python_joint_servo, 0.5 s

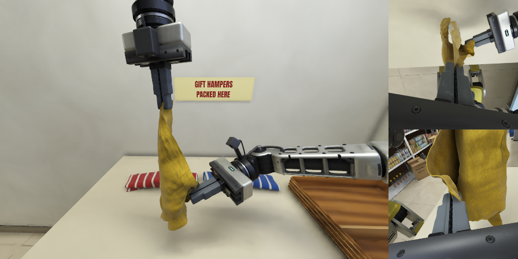R joints 104 42 -117 103 6 54 -105, 363 -2 198, -39 90 -21, 92 40 0, 2. L joints 148 12 -118 67 -30 103 -147, 397 59 407, -5 -5 -100, -27 -96 6, 2. Torso joints 333. Base. Head 0 20. Camera 133 0 447, 94 0 -34, 0 -100 0
right.servo_j([1.816, 0.729, -2.042, 1.790, 0.100, 0.949, -1.833])
right.gripper.move(0.002)
left.servo_j([2.584, 0.208, -2.056, 1.176, -0.526, 1.804, -2.571])
left.gripper.move(0.002)
torso.move(0.333)
base.move(0.000, 0.000, 0.000)
head.move(-0.001, 0.351)

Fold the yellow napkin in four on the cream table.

right.servo_j([1.832, 0.732, -2.047, 1.800, 0.093, 0.934, -1.819])
right.gripper.move(0.000)
left.servo_j([2.588, 0.213, -2.062, 1.182, -0.524, 1.801, -2.548])
left.gripper.move(0.000)
